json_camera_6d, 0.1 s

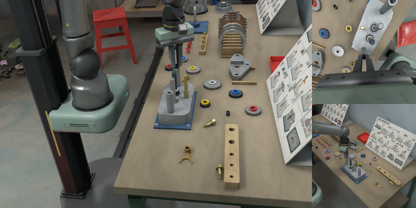R 65 -133 1123, 8 84 54, -94 25 -24, 11. Camera 638, -9 -83 -55
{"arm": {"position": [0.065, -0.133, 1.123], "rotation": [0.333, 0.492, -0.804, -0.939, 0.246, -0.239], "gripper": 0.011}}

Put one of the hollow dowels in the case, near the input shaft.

{"arm": {"position": [0.065, -0.130, 1.125], "rotation": [0.333, 0.492, -0.805, -0.940, 0.246, -0.238], "gripper": 0.000}}
